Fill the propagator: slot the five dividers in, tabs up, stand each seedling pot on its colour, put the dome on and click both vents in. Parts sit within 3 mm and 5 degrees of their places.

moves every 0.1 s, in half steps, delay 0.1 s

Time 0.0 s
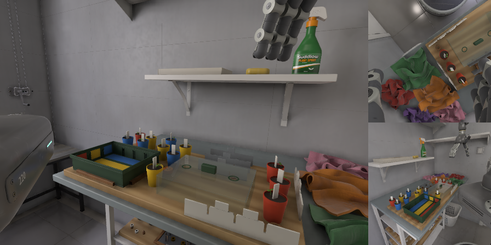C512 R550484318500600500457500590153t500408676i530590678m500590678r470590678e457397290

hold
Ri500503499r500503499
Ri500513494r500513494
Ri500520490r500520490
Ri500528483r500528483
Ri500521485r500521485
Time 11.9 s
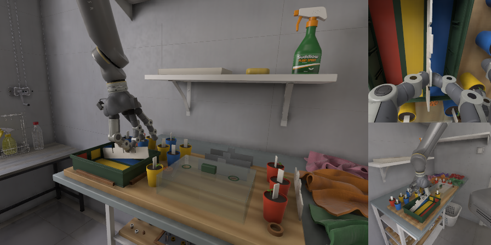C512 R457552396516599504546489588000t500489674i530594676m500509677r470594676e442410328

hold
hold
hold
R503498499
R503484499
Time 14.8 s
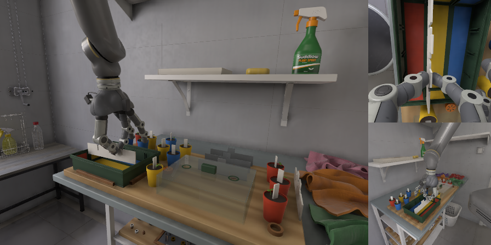C512 R451549384502599513547488587000t500489675i530594676m500509677r470594676e443404313

R505520496504500505500
R504526498505500503500
R501528498507502500500
R499526497509502496500
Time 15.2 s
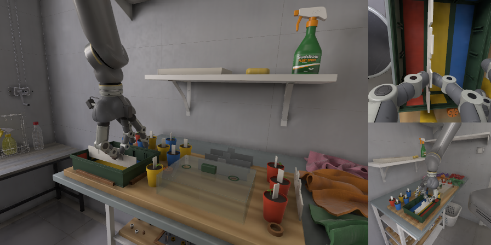C512 R452554383500599516548486587000t500489675i530594676m500509677r470594676e446406315

R498520499508500495500
R498512499505500496500
R500508500504500498500
hold
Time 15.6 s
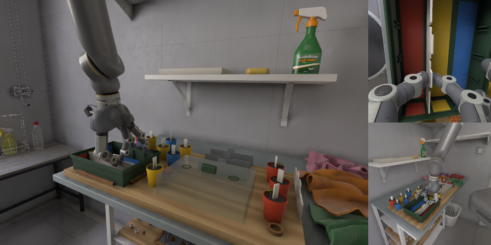C512 R452558383502598521548481586000t500489675i530594676m500509677r470594676e445406318

hold
R500500500
hold
Rt500508497m500486494
Rt500503499m500495498
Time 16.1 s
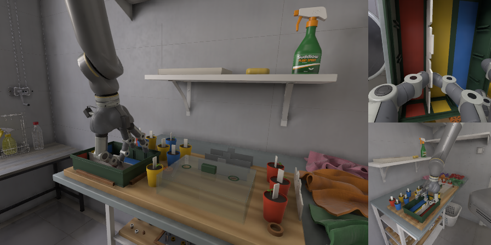C512 R452559383502598521548480586000t500489675i530594676m500509677r470594676e444406318

Rt500499500m500501500
Rt500498500m500502500
Rt500496500m500503500
Rt500495500m500503500
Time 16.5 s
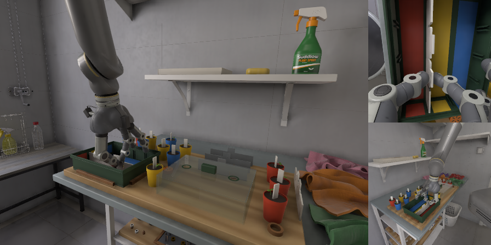C512 R452559383502598521548480586003t500487675i530594676m500512678r470594676e444406318

Ri500504498m500504500r500504498
Ri500516492r500516492
Rt500497501i500520489m500503500r500520489
Ri500516490r500516490
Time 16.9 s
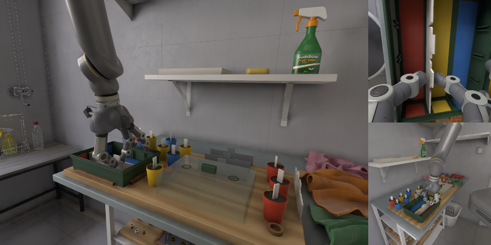C512 R452559383502598521548480586010t500483675i530607669m500516678r470607669e444406318

R500496500i500515489r500515489
R500476500
R500452500
R504432498t500499500i500504497r500504497
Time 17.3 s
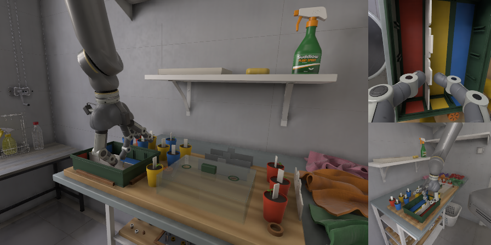C512 R452553383503598521548480586013t500481676i530621659m500517678r470621659e443404313

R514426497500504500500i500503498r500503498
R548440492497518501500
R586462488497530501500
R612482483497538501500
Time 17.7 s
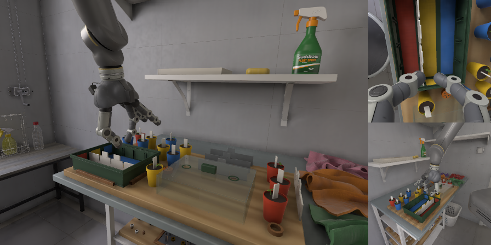C512 R462540382505598520558481579014t500480676i530625657m500517678r470625657e439400303

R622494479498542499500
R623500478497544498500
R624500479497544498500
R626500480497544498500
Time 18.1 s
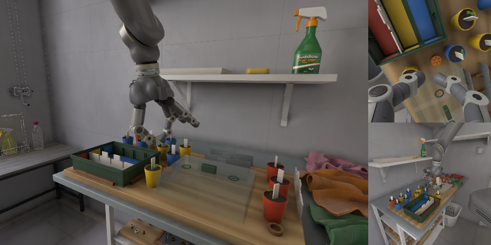C512 R489539377511598515581482556014t500480676i530625657m500517678r470625657e447403305

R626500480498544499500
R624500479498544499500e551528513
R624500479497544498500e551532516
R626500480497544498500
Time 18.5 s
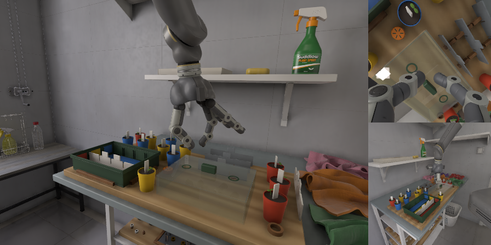C512 R518539373515599508595483526014t500480676i530625657m500517678r470625657e458409308

R625500482497544498500
R623500480498542499500
R623500480498542499500
R626500480498544499500
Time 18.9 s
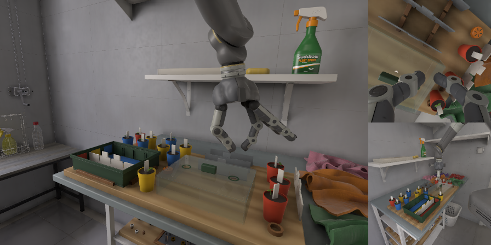C512 R546539369516599501599484493014t500480676i530625657m500517678r470625657e470419314

R623500480498542499500
R618502482498540499500
R609502484498538499500
R581512487498528499500
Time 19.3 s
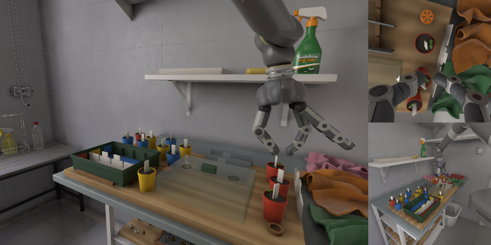C512 R572540365514599495592485463014t500480676i530625657m500517678r470625657e484436320

R549520493498516499500
R524514496499506497500
hold
hold
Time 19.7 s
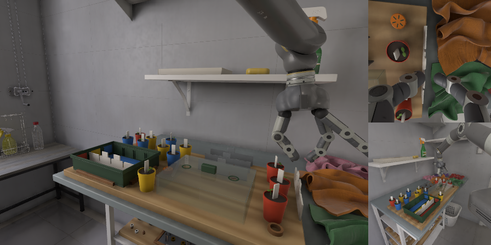C512 R579543364514599493589485456014t500480676i530625657m500517678r470625657e488443322

hold
R498520503500502500500
R497540505
R498552503
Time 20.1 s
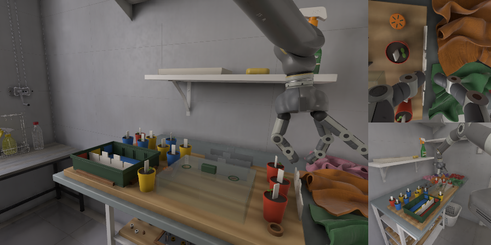C512 R578547364514599493588484455014t500480676i530625657m500517678r470625657e488445323

R499552502501500498500
R500542500
R498530499
R498514499
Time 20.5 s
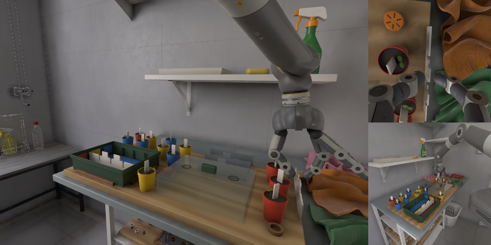C512 R578557365514599493588484455014t500480676i530625657m500517678r470625657e490448324

hold
hold
hold
R500500500t500504500m500496500
R500502500t500505500
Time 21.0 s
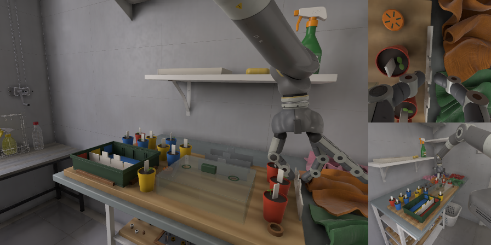C512 R578557365514599493588484455013t500481676i530625657m500517678r470625657e490448324

Rm500495500
Rt500505500m500495500
Rt500505500m500495500
R500498500m500495500
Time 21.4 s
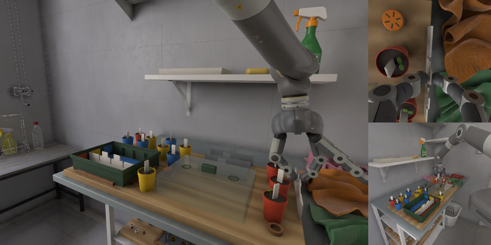C512 R578557365514599493588484455001t500486676i530625657m500511678r470625657e490448324

R500496500t500501500m500499500
R500490500t500505498i500498501m500491496r500498501
R500472500t500510495i500495505m500484492r500495505
R500452500t500513494i500493506m500480490r500493506e496480488
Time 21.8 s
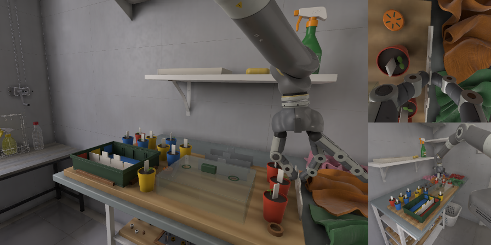C512 R578554365514599493588484455000t500488676i530622659m500509678r470622659e489447324

R500434500i500492506r500492506
R498424499i500492506r500492506
R488418504499496502500i500492506m500481491r500492506
R470422510499490502500i500492505r500492505
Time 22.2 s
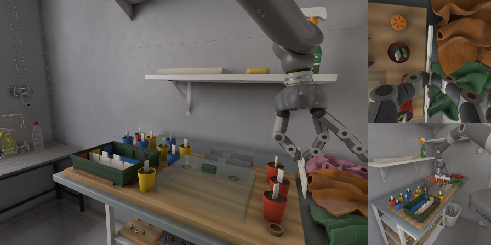C512 R577538365515599493589484456000t500488675i530613667m500509677r470613667e486440321

R436446519502478501500i500492505r500492505
R402472528501468503500i500492505r500492505
R385488532499462502500t500513494i500492505r500492505
R381496536499460502500
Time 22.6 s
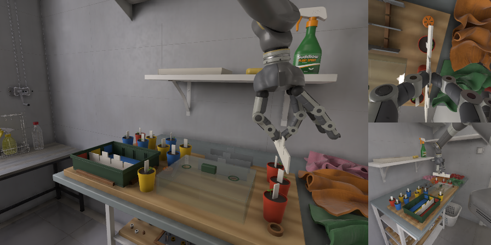C512 R558530370515599497596484477000t500488675i530603673m500509677r470603673e474424318

R379500535499460502500
R382500534499458502500
R382500534500458504500
R382500534500460504500
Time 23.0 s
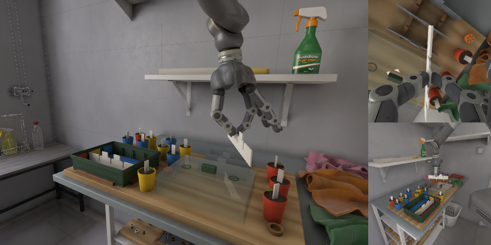C512 R531530378515599502598485509000t500488675i530599675m500509677r470599675e461413314

R382500534499460502500
R380500533499460502500
R379500535501460503500
R383500535501460503500
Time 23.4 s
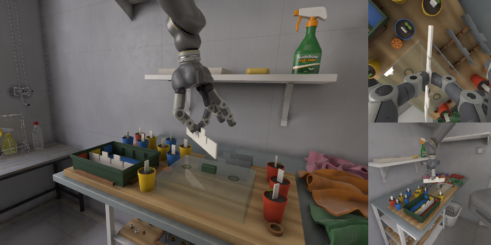C512 R504530385513599506591485539000t500488675i530599675m500509677r470599675e450406312

R383500535498460503500
R382500534498460503500
R381500536499460502500e475490498
R382500534499460502500
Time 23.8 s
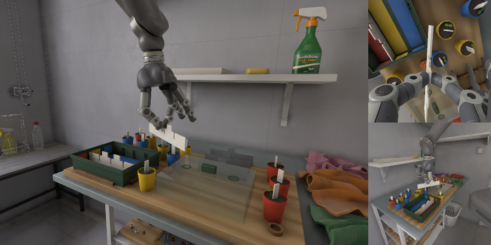C512 R477530393510599508574487566000t500488675i530599675m500509677r470599675e443403312

R383500535499460502500
R386504535501460503500
R399522529501464503500
R420544523499472502500
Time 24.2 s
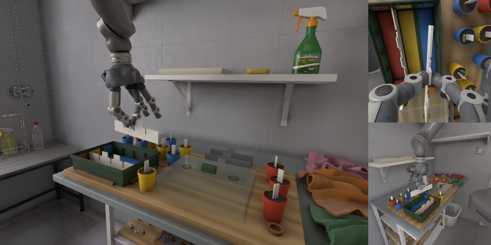C512 R452532400507599511551487585000t500488675i530599675m500509677r470599675e439403314

R453552515499484502500
R484546507
R498526499
hold
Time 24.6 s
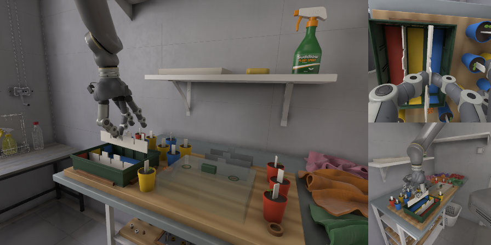C512 R446542401506599510545488589000t500488675i530599675m500509677r470599675e441406321

hold
hold
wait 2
R500506500
R502514501
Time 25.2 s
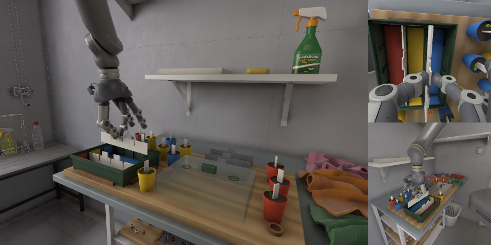C512 R446542401505599511545488588000t500488675i530599675m500509677r470599675e441406321

R500518500
R500516500501500498500
R501512498
R505508496
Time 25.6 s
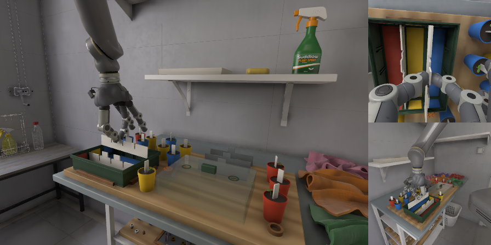C512 R446545402506599511545487588000t500488675i530599675m500509677r470599675e442408323

R505508496
R501510498498500499500
R496514502498500496500
R495520504497500493500
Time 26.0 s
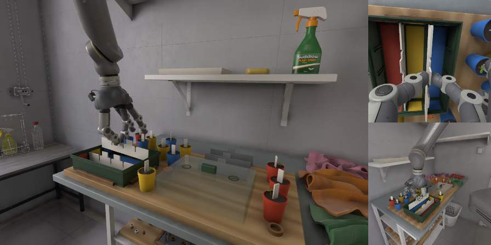C512 R446548401507599510545488588000t500488675i530599675m500509677r470599675e442409325

R496526502
R497528501
R501524498
R501520498
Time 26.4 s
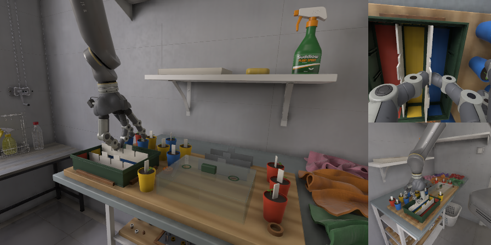C512 R446554401509599509545488589000t500488675i530599675m500509677r470599675e441411330

R500512500
R500508500
hold
hold
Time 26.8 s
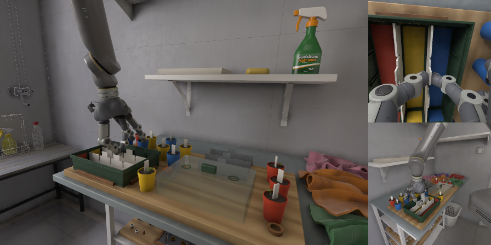C512 R446556401509599509545488589000t500488675i530599675m500509677r470599675e442412331

hold
Rt500506497m500490496
Rt500499500m500499500
Rt500498500m500501500
Rt500498500m500503500
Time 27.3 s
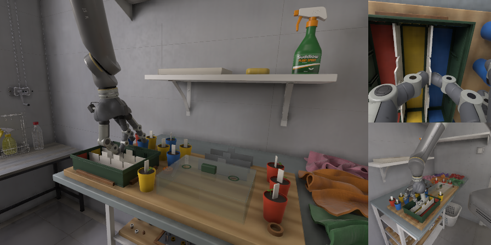C512 R446556402509599509545487589000t500486676i530599675m500510678r470599675e442412331

Rt500497500m500504500
Rt500495500i500507496m500506500r500507496
Ri500514491r500514491
Ri500515491r500515491
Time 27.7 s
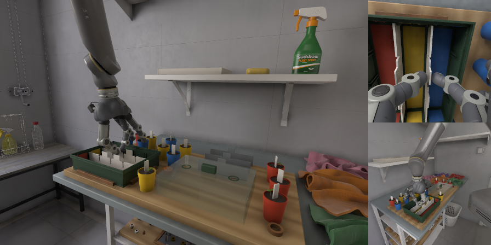C512 R446556402509599509545487589010t500482676i530605671m500515678r470605671e442412331

Rt500498500i500514490m500502500r500514490
Ri500512490r500512490
R500488500i500509492r500509492
R500468500i500506495r500506495
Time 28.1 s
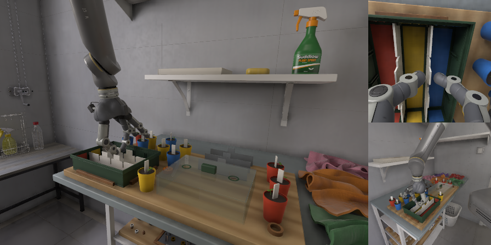C512 R446555402509599509545487589014t500481676i530621660m500517678r470621660e441412331

R503448499
R508432498i500502499r500502499
R533436497
R573458496
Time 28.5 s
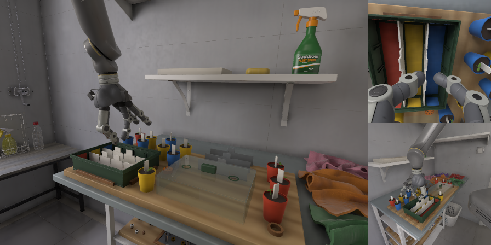C512 R449542401510599510544487589014t500480676i530625657m500517678r470625657e440406322

R604480497
R615494497502500501500
R616500495
R617500493502500501500e559522489
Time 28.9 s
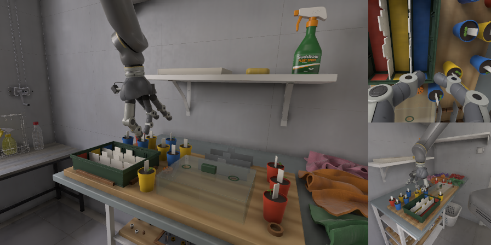C512 R473539401509599510544487589014t500480676i530623658m500517678r470623658e449409319

R617500493
R618500496503500499500
R616500495503500499500
R616500495
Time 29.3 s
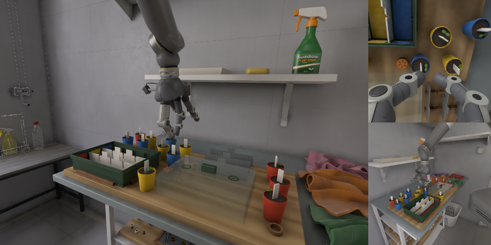C512 R500539400508599512544486589014t500480676i530623658m500517678r470623658e462415317

R617500493503502499500
R617500493
R615502494503500499500
R608506497
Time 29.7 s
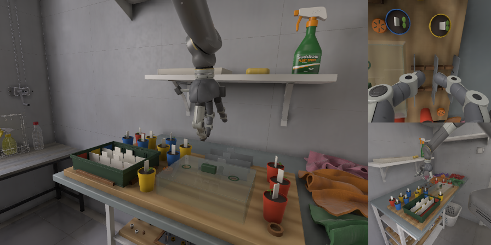C512 R526540399507599513545485588014t500480676i530623658m500517678r470623658e474424317

R584514498503500499500
R549526498
R520526498
hold
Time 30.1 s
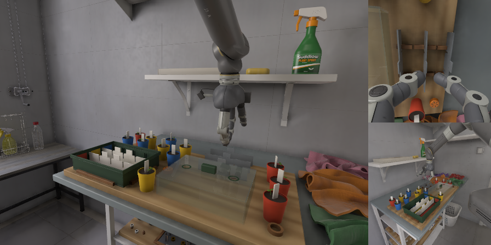C512 R538544399507599514545485588014t500480676i530623658m500517678r470623658e481432319

R500500500
hold
hold
R500518500
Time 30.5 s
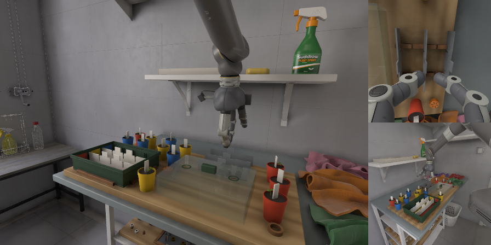C512 R538545399507599514545484588014t500480676i530623658m500517678r470623658e481431319

R500534500
R500546500
R498546499
R498536499
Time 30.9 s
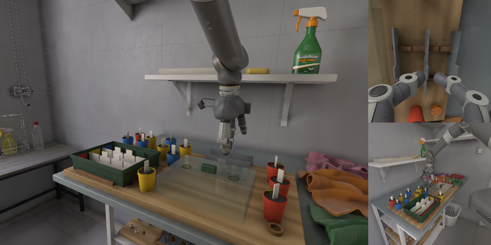C512 R538554399507599514545484588014t500480676i530623658m500517678r470623658e483435320

R500526500
R500514500
hold
hold
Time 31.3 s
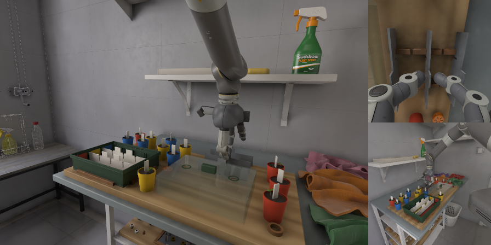C512 R538557399507599514545484588014t500480676i530623658m500517678r470623658e484437321

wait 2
Rt500505500m500495500
R500500500
Rm500495500
Rt500505500m500495500
Rt500505500m500495500
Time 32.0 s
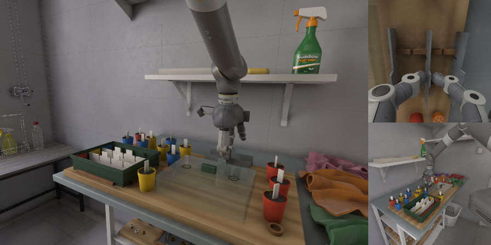C512 R538557399508599514545484588004t500485676i530623658m500512678r470623658e484437321

Rt500505500m500495500
R500498500t500502499m500496498
R500492500t500506497i500499501m500488494r500499501
R500474500t500511494i500495505m500481490r500495505e499492490
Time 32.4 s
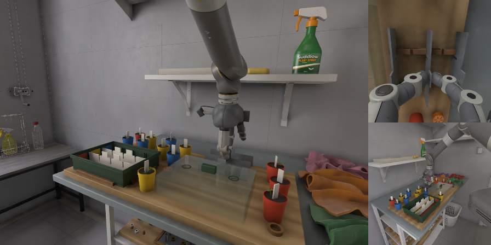C512 R538557399507599514545484588000t500487676i530623658m500510678r470623658e484437321

R501454498t500512494i500491507m500480490r500491507
R501436498t500513494i500492507r500492507
R497426501t500512495i500492506r500492506
R490420501499496502500i500492505r500492505
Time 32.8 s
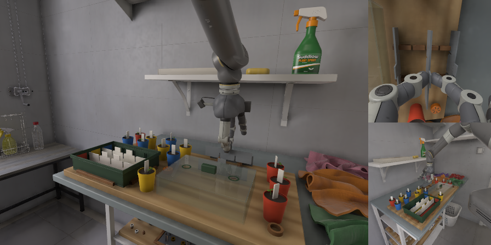C512 R539545399508599514545484588000t500488675i530615665m500509678r470615665e481431318

R477424500499490502500i500492505r500492505
R443444500499476502500i500492505r500492505
R409468502499460502500i500492505r500492505
R389484504497452501500
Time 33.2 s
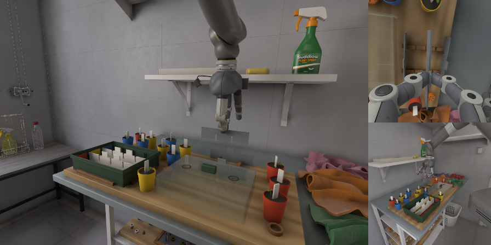C512 R529531399505599515532484593000t500488675i530605672m500509678r470605672e474422313

R383496502497448501500
R380502503499446502500
R381502501499448502500
R381500501497448501500
